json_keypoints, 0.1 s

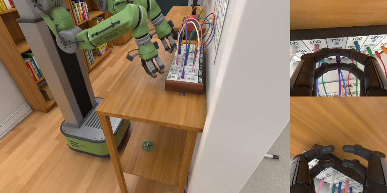R 535 -167 798, 31 3 -95, -63 76 -18, 15, tips 19 -16 131, 18 16 131, -18 16 130, -18 -16 130. L 602 -4 856, 55 11 -83, 0 99 13, 0, tips 18 4 131, 18 -5 132, -18 -8 130, -18 9 132. Base. Camera 687 -801 1183, -25 75 -61, 96 28 -4
{"right": {"points": [498.2, -170.7, 911.9, 545.9, -180.8, 800.8, 523.7, -153.9, 794.5], "thumb": [18.8, -15.7, 130.9], "index": [18.4, 15.7, 130.6], "middle": [-18.4, 15.9, 130.3], "ring": [-18.4, -16.1, 130.3]}, "left": {"points": [535.4, -17.3, 955.3, 601.5, 5.8, 857.3, 601.6, -14.1, 854.8], "thumb": [18.4, 4.5, 130.8], "index": [18.4, -4.6, 131.5], "middle": [-18.4, -8.1, 130.1], "ring": [-18.4, 9.2, 131.5]}, "base": [0.0, 0.0, 0.000]}

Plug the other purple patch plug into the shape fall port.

{"right": {"points": [497.9, -170.5, 911.9, 545.7, -180.6, 800.9, 523.6, -153.7, 794.5], "thumb": [18.4, -15.1, 131.2], "index": [18.4, 15.1, 130.4], "middle": [-18.4, 16.0, 130.1], "ring": [-18.4, -15.9, 130.2]}, "left": {"points": [535.9, -15.9, 946.1, 601.0, 7.1, 847.5, 601.1, -12.7, 845.0], "thumb": [18.4, -14.6, 114.1], "index": [18.4, 24.7, 104.6], "middle": [-18.4, 18.0, 108.4], "ring": [-18.4, -18.6, 108.3]}, "base": [0.2, 0.0, 0.000]}
